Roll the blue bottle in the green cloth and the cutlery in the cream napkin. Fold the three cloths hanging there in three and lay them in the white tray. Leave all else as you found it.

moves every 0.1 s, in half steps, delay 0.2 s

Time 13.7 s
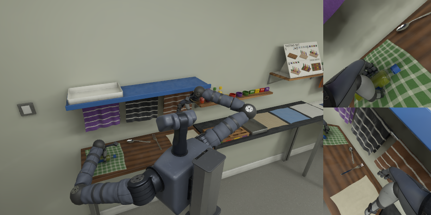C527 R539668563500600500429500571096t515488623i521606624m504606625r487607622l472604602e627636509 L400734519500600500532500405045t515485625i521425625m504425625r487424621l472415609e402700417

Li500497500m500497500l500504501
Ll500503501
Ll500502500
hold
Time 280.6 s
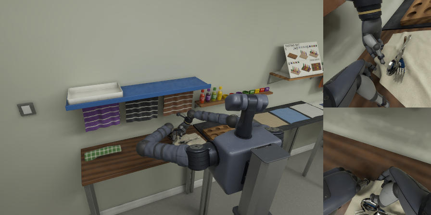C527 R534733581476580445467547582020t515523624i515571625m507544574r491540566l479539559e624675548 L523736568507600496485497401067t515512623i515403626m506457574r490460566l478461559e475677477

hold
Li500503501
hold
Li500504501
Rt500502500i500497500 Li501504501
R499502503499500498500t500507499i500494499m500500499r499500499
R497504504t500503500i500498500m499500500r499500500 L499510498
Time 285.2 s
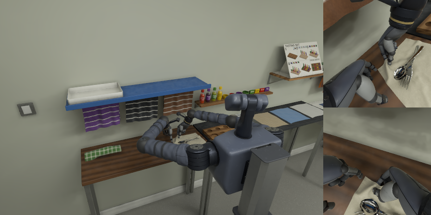C527 R533733583475580445468546583000t515542622i517553623m506545563r490543556l478542551e623676548 L518727570524596483503482402054t515501624i515407625m506457574r490460566l479461559e476674479

R504496498503502501500 L489498514490486489500t500496500i500504500
R504494498504502503500 L495498516492486488500t500496500i500505500
R504494500504500503500 L495502516493484490500t500496500i500505500
R504496498504500503500 L497506517493484490500t500492500i500504500
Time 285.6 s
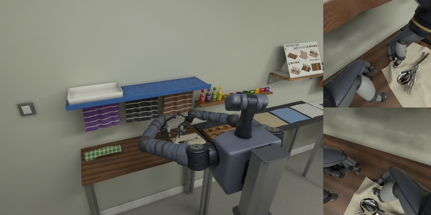C527 R533732583473581448468544584000t515542622i517553623m506545563r490543556l478542551e625674549 L515725573536591480513474404045t515494625i515413626m506457575r490460566l479461560e478674481

R503496496504500503500 L501506520493484490500t500497500i500505500
R504498498504500503500 L501508520492484488500t500494500i500505500
R504498498504500503500 L504510518493484490500t500497500i500505500
R503496496504500503500 L504512513493484490500t500493500i500505500
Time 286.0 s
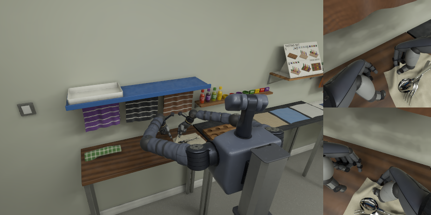C527 R534731583472582450467540585000t515542622i517553624m506545563r490543556l478542551e629674550 L515726577546587480522467408036t515488625i515419626m506457575r490460566l479461560e480675485

R503496496 L506516508493484490500t500497500i500505500
R502496499501500502500 L507520505494484492500t500496500i500505500
L508518503497488495500t500496500i500505500e503504501
L505514502499494498500t500496500e501498502
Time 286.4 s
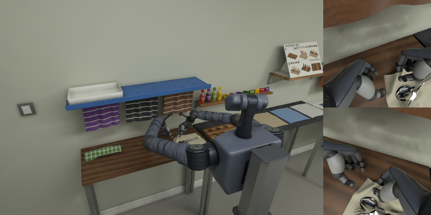C527 R535730582470582452466538586000t515542622i517553624m506545563r490543556l478542551e631674550 L516729580555582481531460414027t515483625i515425626m506457575r490460566l479461560e483677488

R501500497 Lt500497499i500504499
L502502499t501489498i501512498m500500498r500500498l500500498
R500500500 L502500499500500500500t500499500i499500500m500499500r500500499l500501500
Li499497501l500500501
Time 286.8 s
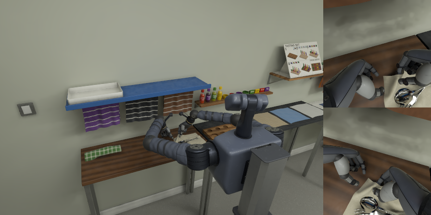C527 R535730582470582452466538586000t515542622i517553624m506545563r490543556l478542551e632674551 L517732580557581483533458416020t515478624i516430625m506457574r490460566l479461560e484677488

Li499494501m500500501r500500501l500500501
R500500500501502502500 L501500502
R502498499499502503500 L503500505
R504498500498502505500 L506500508497500499500
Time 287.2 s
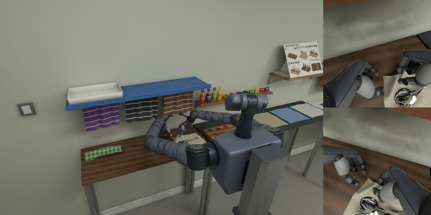C527 R535730582470582452466538586000t515542622i517553624m506545563r490543556l478542551e632674551 L517732580557581483534458416020t515478624i515429626m506456574r490460566l479461560e484677488

R503498501497504508500 L510502511
R503498501497504508500 L512504512499500498500
R502498499498504510500 L512502512499500498500
R502498499496504511500 L513502509
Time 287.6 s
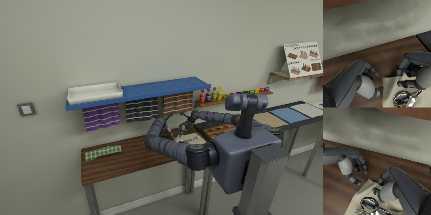C527 R535730582465580452466537586000t515542622i517553624m506545563r490543556l478542551e634675551 L519732582557580481533457416020t515478624i515429626m506457574r490460566l479461560e486677490

R502500499495504509500 L517502507
R503500501497504508500 L516504505
R502500499497504508500 L517504503
R502500499497504508500 L518502500497500499500
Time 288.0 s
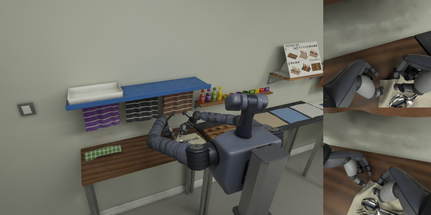C527 R535729582459577451466537587000t515542622i517553624m506545563r490543556l478542551e637677551 L522733584558580481533456416020t515478624i515429626m506457574r490460566l479461560e489678493

R502500499497504508500 L516502497
R500500500498502505500 L514500493497500499500
R500500500 L510500488495500498500
L506500486494500496500
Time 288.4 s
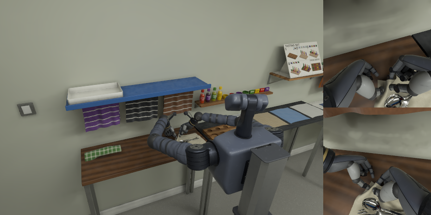C527 R535729582452573451467537587000t515542622i517553623m506545563r490543556l478542551e640680551 L526733584558579480533455417020t515478624i515429625m506457574r490460566l479461560e490678494

L507500483495500498500i500499500
L507500483
L507500483
L505500484
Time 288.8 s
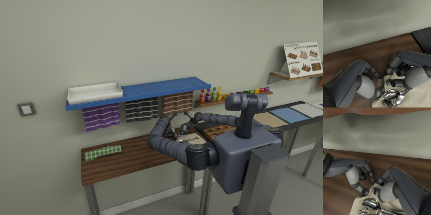C527 R535729582452573451467537587000t515542622i517553624m506545563r490543556l478542551e640680551 L527733581559577477532452419020t515478624i515429625m506457574r490460566l479461560e489678493

L503500487
hold
Li499499500
hold
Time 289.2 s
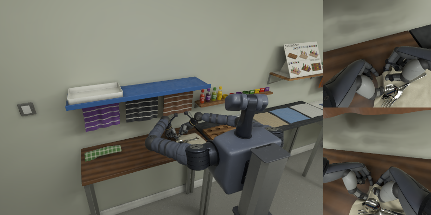C527 R535729582452573451467537587000t515542622i517553624m506545563r490543556l478542551e640680551 L529733577559577477532452419020t515478624i515429625m506457574r490460566l479461560e487678490

hold
hold
hold
R499500498
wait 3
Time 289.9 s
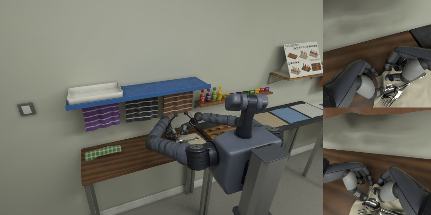C527 R535729582452573451467537587000t515542622i517553624m506545563r490543556l478542551e640680551 L529733578559577477532451419020t515478624i515429625m506457574r490460566l479461560e487678490

R500498500 L496498500500502500500
L492498502500504500500
R501496497 L487496504501508502500i500499500
R501494497502498499500 L485492505503512501500i501500500
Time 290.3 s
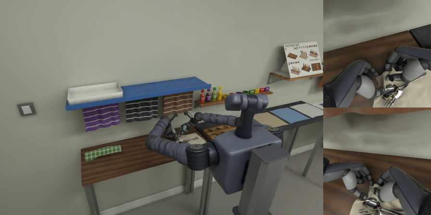C527 R535729582452573451466537587000t515542622i517553624m506545563r490543556l478542551e640680551 L528733578559577476531451418021t515478624i515428625m506457574r490460566l479461560e487678490

R501494497 L487492504504514503500i500501500
R501494497504498498500 L488496504503516505500
R501494497 L489496505504518507500
R501492497504500498500 L489496505504520507500
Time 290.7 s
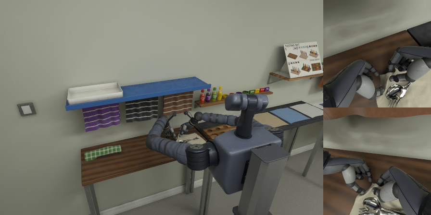C527 R535728581453573451466536587000t515542622i517553624m506545563r490543556l478542551e641679551 L525732578555579473524453415021t515478624i515428625m506457574r490460566l479461560e487678491

R500492496504500498500 L490496503504520507500
R500492496504498498500 L490496503505520506500
R502494495504498498500 L492496502505520506500
R502494495504498498500 L492498502504520507500
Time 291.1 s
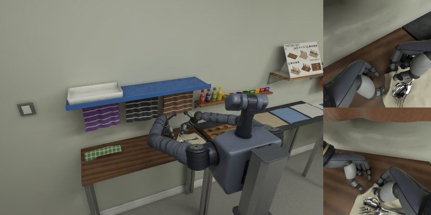C527 R535727581454575453466534588000t515542622i517553624m506545563r490543556l478542551e641678551 L522731579546582467514457411020t515478624i515429625m506457574r490460566l479461560e490677494

R502494495504500498500 L494498501504518509500
R502494495504500498500 L495498503504518509500
R501492493504498498500 L496498502504520507500
R499492494504498498500 L499498503504520507500
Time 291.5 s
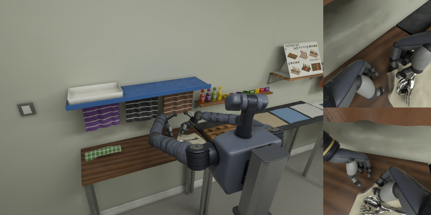C527 R536726580456577455466532588000t515542622i517553624m506545563r490543556l478542551e642677551 L520731580536586464503460408020t515478624i515429625m506457574r490460566l479461560e491676495

R500494496504498498500 L499498503505520506500e505490506
R501494493504500498500 L499500503506520508500
R501494493504500498500 L499498503506520508500
R502494495504498498500 L499500503505520506500
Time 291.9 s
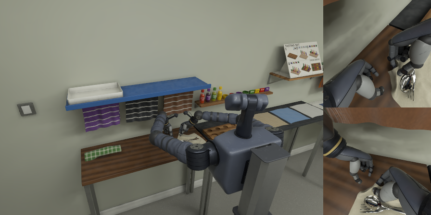C527 R536724578457579456465530589000t515542622i517553624m506545563r490543556l478542551e642676552 L519731580526589462490463407020t515478624i515429625m506457574r490460566l479461560e493674497

R500494496505498497500 L500498504505518506500
R500494496 L502500504505518506500
R501494493504500498500 L501500502505520506500
R501494493505500497500 L500498500505520506500
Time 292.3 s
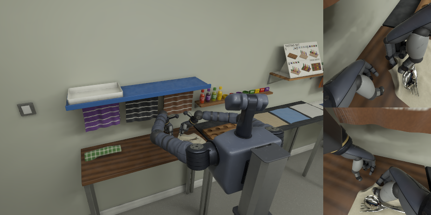C527 R536723577459581459465528589000t515542622i517553624m506545563r490543556l478542551e643674552 L519731581516592463479466408020t515478624i515429625m506457574r490460566l479461560e494674498

R501496493505498497500 L501498502506520508500
R502496495504498498500 L501500502504518509500
R501496497 L501500502503514505500
R501496497502500499500 L501498502502510504500
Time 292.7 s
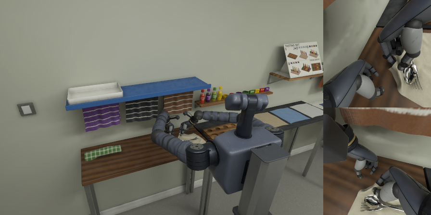C527 R536722576461583461465526590000t515542622i517553624m506545563r490543556l478542551e643673552 L518731581505594465467469411020t515478624i515429625m506457574r490460566l479461560e495673499

hold
hold
hold
R497500499498500501500 L496500497501494497500
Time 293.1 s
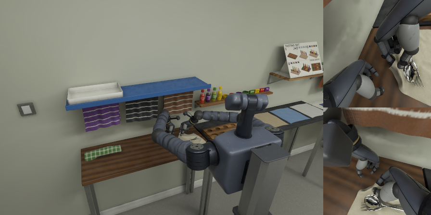C527 R536722576461584462465525590000t515542622i517553624m506545563r490543556l478542551e643673552 L518731582501594466462469413020t515478624i515429625m506457574r490460566l479461560e496673500

R496502500496498502500 L493498495499488494500
R493502499496498502500 L488496490497482490500
R491502500495498503500 L488496488496478488500
R491502500493498504500 L488498488496476488500
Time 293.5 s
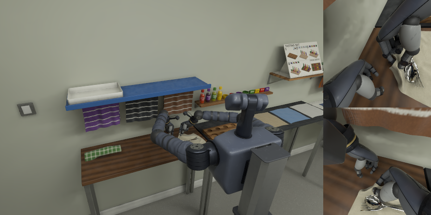C527 R536722576461583460464526590000t515542622i517553624m506545563r490543556l478542551e643673552 L517730581506594466467469411020t515478624i515429625m506457574r490460566l479461560e495673499

R492502502495496503500 L488498490496476488500
R494502501495496503500 L488496490497476490500
R495502503493498504500 L490496489497476490500e478498482
R495504503493498504500 L492498488496476488500
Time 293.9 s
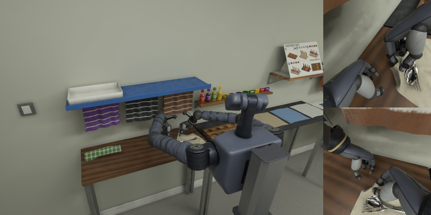C527 R534722576460580456461529587000t515542622i517553624m506545563r490543556l478542551e641674552 L515730579520592466481469407020t515478624i515429625m506457574r490460566l479461560e490675495

R494504501495498503500 L492500488496476488500
R494504501496498500500 L493500490496476488500
R494502501496498500500 L493500490497476490500
R495504503496498500500 L495500489499476489500
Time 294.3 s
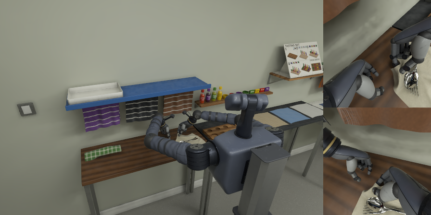C527 R533723576459577451459532585000t515542622i517553624m506545563r490543556l478542551e639676551 L514729577533589468495468405020t515478624i515429625m506457574r490460566l479461560e486675490

R495504503496498500500 L493500490499476489500
R495504503496498500500 L493502490499476489500
R495504503496498500500 L495502489499476489500
R496504504496498500500 L496500488499476489500
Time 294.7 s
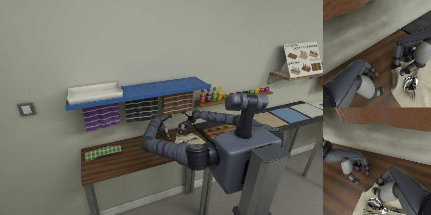C527 R531724576460575448458535583000t515542622i517553624m506545563r490543556l478542551e637677551 L513729575546585475510467406020t515478624i515429625m506457574r490460566l479461560e481677485

R495504503494496501500 L497500490499476489500
R495506503 L497502490499476489500
R496506504496498500500 L497500490499476489500e484498477
R497504504 L498500492498482492500
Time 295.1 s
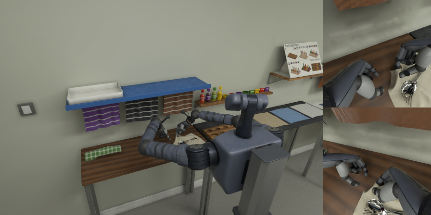C527 R530725577461573444456539581000t515542622i517553624m506545563r490543556l478542551e634678550 L512729573556581484525465410020t515478624i515429625m506457574r490460566l479461560e478678480

R498502501 L499500494500488496500
R499500503498500501500 L501500497501494497500
hold
R500500500
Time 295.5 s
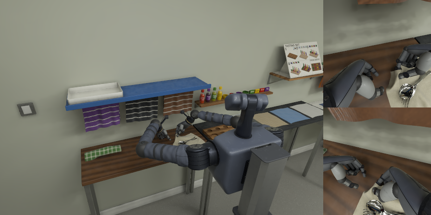C527 R530726578462572442455540580000t515542622i517553624m506545563r490543556l478542551e632678549 L512729572562578491533463413020t515478624i515429625m506457574r490460566l479461560e475678475

hold
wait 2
R504498498501502502500 L505498502500504500500t500501500i500499500
R507494496502502504500 L508496503503506501500t500504500i500496500
R510492497501504506500 L512494505504510503500
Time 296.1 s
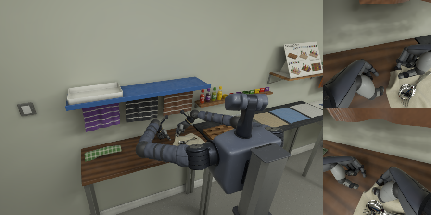C527 R529726578462572442455541580000t515542622i517553624m506545563r490543556l478542551e631678549 L512729572562578491534463413020t515478624i515429625m506457574r490460566l479461560e475679475

R512492496502506508500e532498506 L514494506504512503500i500497500
R511492495502506508500 L517494507505514502500t500503500i500497500
R511492495502506508500 L517494507505514502500t500503500i500497500
R510494493501506506500 L516496505504510500500
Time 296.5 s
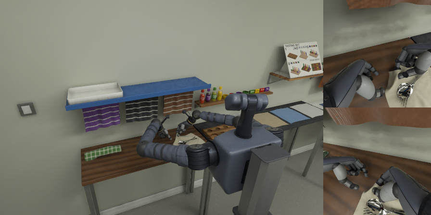C527 R531725577457571444456537582000t515542622i517553624m506545563r490543556l478542551e637679550 L514728573561579488528465411026t515481624i515425626m506457574r490460566l479461560e476679477

R508494494501506506500 L516496505504508500500t500502500i500498500
R506494495501504506500 L516498505504508500500t500502500
R507496496501504506500 L516498505504508500500t500502500i500498500
R507498496502506504500 L518498505504508498500
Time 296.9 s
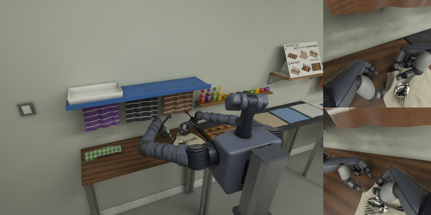C527 R533723576451569447458534584000t515542622i517553624m506545563r490543556l478542551e643679551 L518727574559579486520469407030t515484624i515422625m506457574r490460566l479461560e477679479

R505498497502506504500 L516498505504508498500
R503498496502502504500 L513500503503506501500t500501500i500499500
R504498498501502502500 L510500502502504499500
R502498499
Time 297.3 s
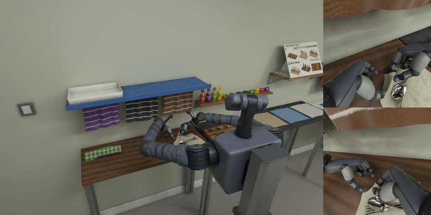C527 R534722575446568450460532586000t515542622i517553624m506545563r490543556l478542551e646680551 L522727575559579485514471405032t515486624i515420625m506457574r490460566l479461560e479680480

hold
hold
hold
hold
hold
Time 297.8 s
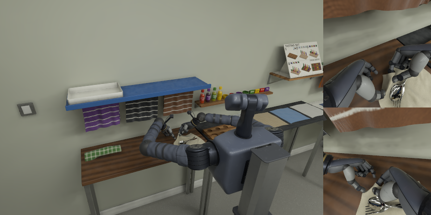C527 R534722575445568451461531587000t515542622i517553624m506545563r490543556l478542551e647680551 L523727575559579484513472405033t515486624i515420625m506457574r490460566l479461560e479681481

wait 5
L504502500501504502500t500502500i500498500
L508504498504508503500t500504500i500496500
L513504500504510500500t500505500i500496500
L519502502504510500500i500497500
L521502503503510501500t501503500i500497500
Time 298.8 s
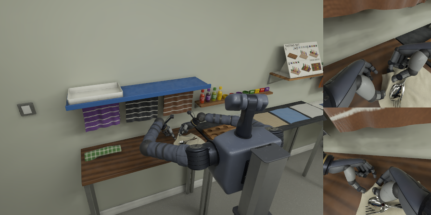C527 R534722575445568451461531587000t515542622i517553624m506545563r490543556l478542551e647680551 L524728575558580484510473404036t514488624i515418625m506457574r490460566l479461560e480681481

R500500500 L521502503503508501500
L521502503
L521502501t500499500
L519502497t500493500i500507500m500500499r500500499l500500499
